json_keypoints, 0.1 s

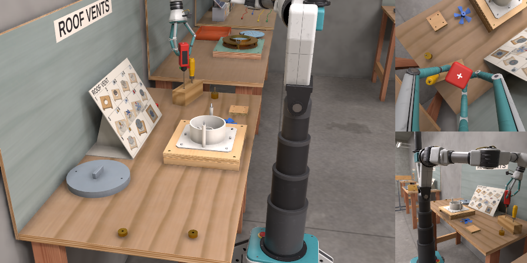R 553 -427 241, -16 25 -95, 88 48 -2, 29, tips 0 -35 198, 3 13 193, -3 13 194. Base. Camera 10 1594 850, 20 -88 -43, -97 -22 0
{"arm": {"points": [571.5, -457.5, 355.2, 531.3, -438.8, 241.1, 574.0, -415.7, 240.1], "thumb": [0.0, -35.3, 197.6], "index": [3.1, 12.9, 193.1], "middle": [-3.4, 13.0, 194.4]}, "base": [0.0, 0.0, 0.000]}

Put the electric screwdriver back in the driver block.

{"arm": {"points": [571.4, -456.9, 348.7, 526.6, -441.0, 234.6, 578.5, -412.9, 233.4], "thumb": [0.0, 15.9, 179.7], "index": [-26.7, -15.0, 172.4], "middle": [27.9, -16.0, 171.5]}, "base": [0.0, -0.1, 0.000]}
